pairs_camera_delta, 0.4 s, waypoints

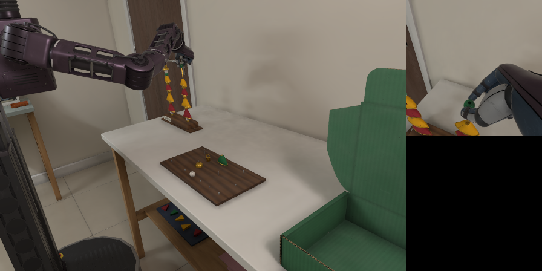R -92 -303 1211, -23 60 76, 82 -30 49, 5, tips 14 27 105, 13 51 105, 6 37 55, -8 35 49, -18 35 44. Base. Camera 458, -9 -92 -38

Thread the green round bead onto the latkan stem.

position x=+3 y=+24 z=+9 grip=-5 thumb thumb_x=+1 thumb_y=+7 thumb_z=-2 index index_x=+1 index_y=-6 index_z=-2 middle middle_x=+0 middle_y=+0 middle_z=+0 ring ring_x=+0 ring_y=+0 ring_z=+0 little little_x=+0 little_y=+0 little_z=+0 | base forward=+0 left=+0 turn_left=+0.0
